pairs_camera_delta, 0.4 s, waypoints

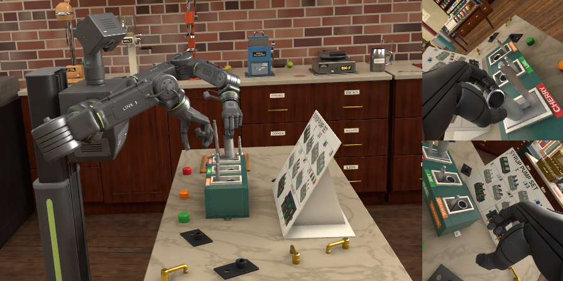R -40 11 1547, 5 97 25, 86 -17 48, 41, tips 13 12 105, 20 66 106, 5 66 105, -8 34 55, -18 32 50. L 58 -18 1922, 1 99 15, -11 -15 98, 27, tips 13 -20 104, 20 -60 105, 5 -58 105, -9 -36 47, -18 -35 43. Base. Camera 1448, -5 -97 -25

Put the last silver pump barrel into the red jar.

R: position x=+0 y=+0 z=+0 rotation rx=-0.1 ry=-0.3 rz=+0.2 grip=+1 thumb thumb_x=+0 thumb_y=-1 thumb_z=+0 index index_x=+0 index_y=+0 index_z=+0 middle middle_x=+0 middle_y=+0 middle_z=+0 ring ring_x=+0 ring_y=+0 ring_z=+0 little little_x=+0 little_y=+0 little_z=-1 | L: position x=+2 y=+6 z=-2 rotation rx=+1.1 ry=-0.3 rz=+1.1 grip=-15 thumb thumb_x=+2 thumb_y=-22 thumb_z=-7 index index_x=-1 index_y=+12 index_z=-3 middle middle_x=+0 middle_y=+11 middle_z=-4 ring ring_x=+0 ring_y=+0 ring_z=+0 little little_x=+1 little_y=+1 little_z=+1 | base forward=+0 left=+0 turn_left=+0.0
